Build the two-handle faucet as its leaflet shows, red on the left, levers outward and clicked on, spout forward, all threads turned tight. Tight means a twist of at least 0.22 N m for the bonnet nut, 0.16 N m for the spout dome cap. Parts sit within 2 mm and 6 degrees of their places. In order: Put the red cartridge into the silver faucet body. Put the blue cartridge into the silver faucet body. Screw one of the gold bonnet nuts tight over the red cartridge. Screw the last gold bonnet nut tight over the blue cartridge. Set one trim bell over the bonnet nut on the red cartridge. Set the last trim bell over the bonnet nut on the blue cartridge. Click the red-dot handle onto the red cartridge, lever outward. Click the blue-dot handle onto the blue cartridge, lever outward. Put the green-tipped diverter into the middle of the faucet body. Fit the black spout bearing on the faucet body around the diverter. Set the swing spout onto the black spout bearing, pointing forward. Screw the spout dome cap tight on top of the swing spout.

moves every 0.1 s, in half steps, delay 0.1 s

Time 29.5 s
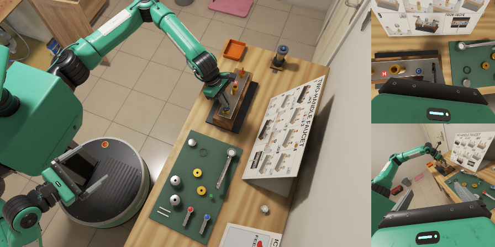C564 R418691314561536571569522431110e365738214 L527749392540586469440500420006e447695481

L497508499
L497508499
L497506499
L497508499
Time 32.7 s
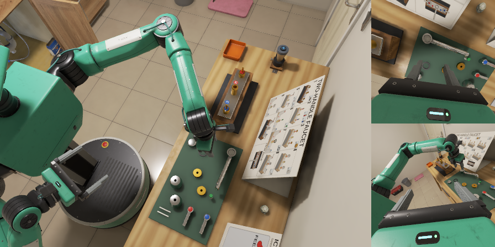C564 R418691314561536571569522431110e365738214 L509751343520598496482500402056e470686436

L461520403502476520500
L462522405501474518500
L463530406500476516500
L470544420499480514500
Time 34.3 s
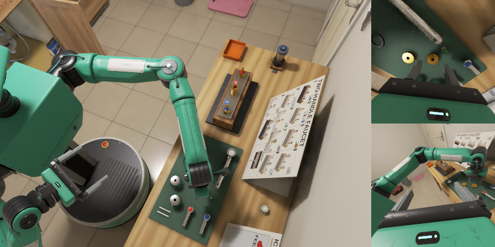C564 R418691313561536571569522431110e365738214 L497772311500600500510500401056e474698399

L499498503
hold
hold
L499510503
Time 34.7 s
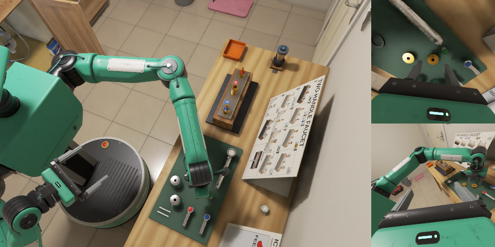C564 R418691314561536571569522431110e365738214 L498772311500600500510500401056e474698399

L499524503
L501536502
L501538502
L499534503
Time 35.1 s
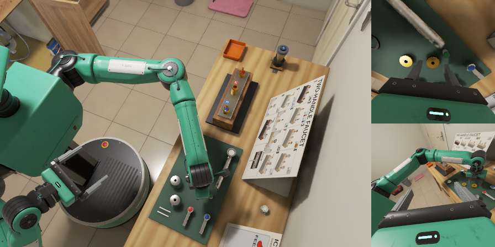C564 R418691314561536571569522431110e365738214 L498778311500600500510500401056e474701399

L498524501
L498510501
hold
L499498503500500500460
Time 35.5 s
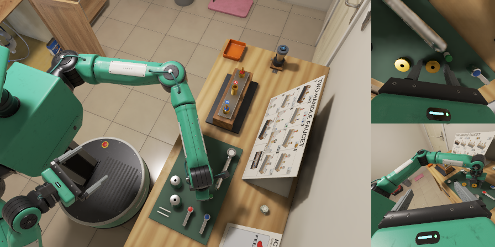C564 R418691313561536571569522431110e365738214 L498782311500600500510500401056e474704398

L499498503500500500460
L499500503500500500460
L498498501500500500490
L498498501500500500490
L498498501500500500490
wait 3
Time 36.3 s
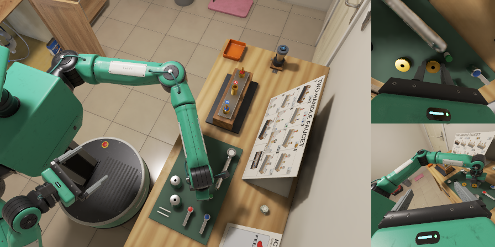C564 R418691314561536571569522431110e365738214 L498782311500600500510500401036e474704398

hold
L499482503
L499462503
L498436501
L496416502
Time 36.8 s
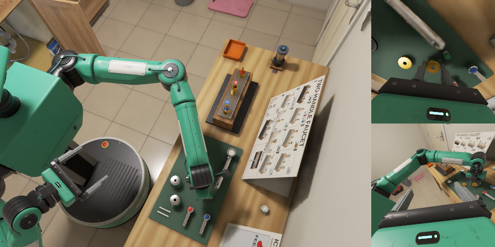C564 R418691313561536571569522431110e365738214 L498777311500600500510500401036e474702398

L497404504
L500398509500498500500
L509400525500492500500e496448518
L516410546500484500500
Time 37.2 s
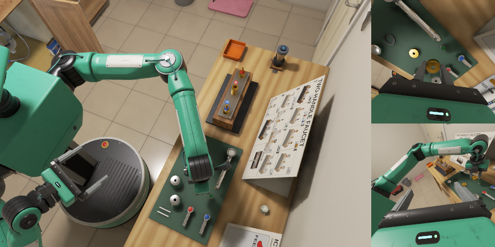C564 R418691313561536571569522431110e365738214 L498756312500600500512500401036e473692401

L524434569500476500500
L532462588500468500500
L537482598501464502500
L537494601501464502500
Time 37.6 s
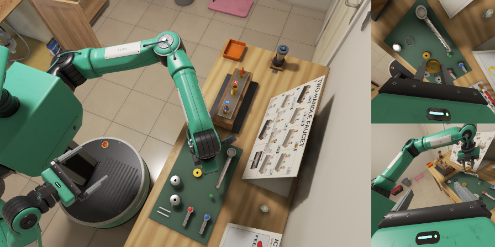C564 R418691314561536571569522431110e365738214 L505744328500600500532500405036e473684413

L536500599500464500500
L536498599500464500500
L536496599500464500500e486498567
L537498598500464500500
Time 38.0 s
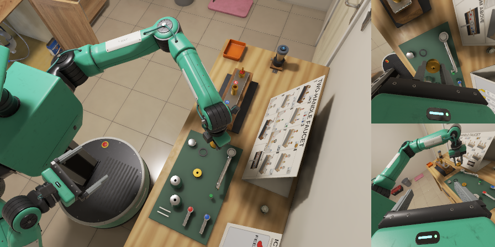C564 R418691314561536571569522431110e365738214 L513744350499600499557500418036e471685431

L537498598502464499500
L536498599502464499500
L536498599500464500500
L536498599500464500500
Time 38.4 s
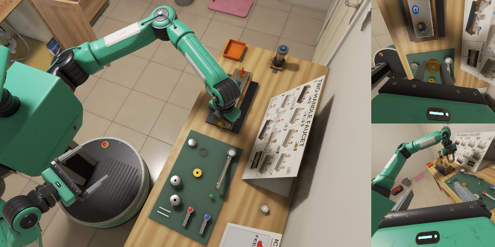C564 R418691314561536571569522431110e365738214 L522744372500600499577500437036e468685446

L535498597500464500500
L535496597500464500500e485502535
L535498597502464499500e485498531
L535496595502464499500
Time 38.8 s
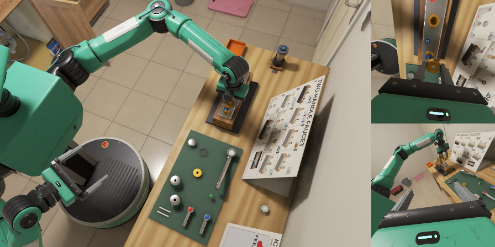C564 R418691314561536571569522431110e365738214 L530744394500600499592500460036e463687457

L536498599500462500500
L536498599500462500500
L535498597502464499500
L534496593502466499500
